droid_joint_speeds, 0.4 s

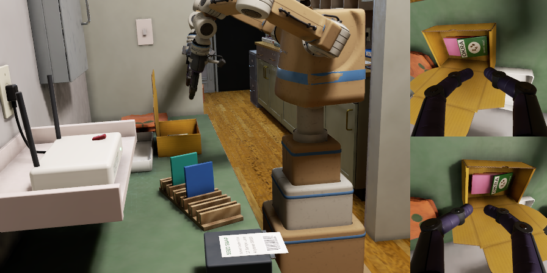R joints 122 28 -106 103 -61 17 79, 444 -123 221, 21 31 -93, -7 95 30, 15, tips 0 -17 146, 0 15 146. L joints 122 29 -105 104 -61 17 80, 444 127 220, 21 -31 -93, 6 95 -30, 15, tips 0 16 146, 0 -15 146. Torso joints 467. Base. Camera 493 1617 484, -5 -96 -27, -100 7 -6

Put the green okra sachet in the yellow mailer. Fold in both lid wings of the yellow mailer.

[-0.15, 0.08, -0.16, -0.60, 0.33, 0.13, -0.98, 0.57, 0.000, -0.047, 0.000, 0.000, 0.048, 0.000, -0.16, 0.07, -0.14, -0.64, 0.30, 0.14, -1.03, 0.56, 0.000, 0.052, 0.001, 0.000, -0.051, 0.000, -0.001, 0.000, 0.000, 0.000]
